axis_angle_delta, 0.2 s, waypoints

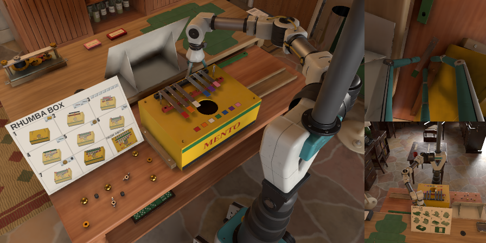R 666 -225 798, 0 0 -100, -97 26 0, 34, tips 0 -23 199, 20 12 200, -21 12 200. Base. Camera -116 549 1759, 49 -44 -76, -66 -75 0

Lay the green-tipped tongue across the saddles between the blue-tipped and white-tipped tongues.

position: -0.1 0.0 -1.5; rotation: -0.18 -0.22 -0.96 1.6; gripper: 3.4; thumb: 0.0 0.0 0.0; index: 0.0 0.0 0.0; middle: 0.0 0.0 0.0
base: 0.0 0.0 0.0
